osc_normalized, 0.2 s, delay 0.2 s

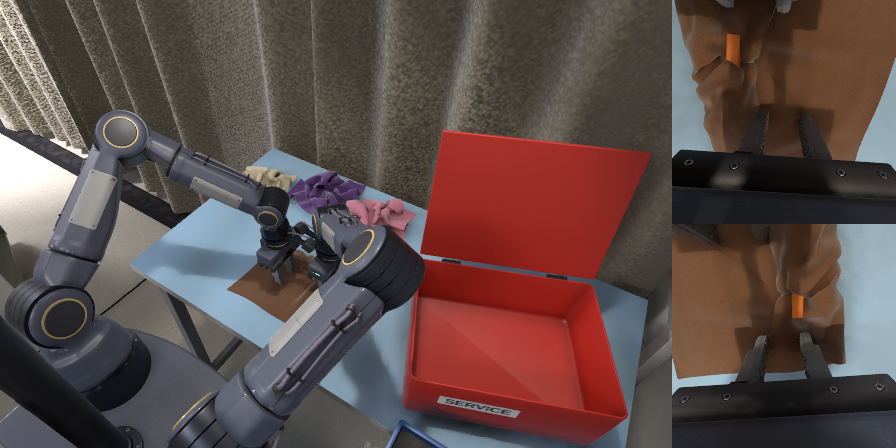R 497 -100 18, 0 5 -100, 100 1 0, 35. L 464 10 18, 0 -5 -100, -100 0 0, 33. Base. Camera -18 -448 868, 59 37 -72, 54 -84 0

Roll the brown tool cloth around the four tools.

[-0.003, 0.002, -0.001, 0.009, -0.011, 0.000, 0.55, 0.002, -0.002, -0.004, 0.000, 0.000, 0.000, 0.55, 0.000, 0.000, 0.000]
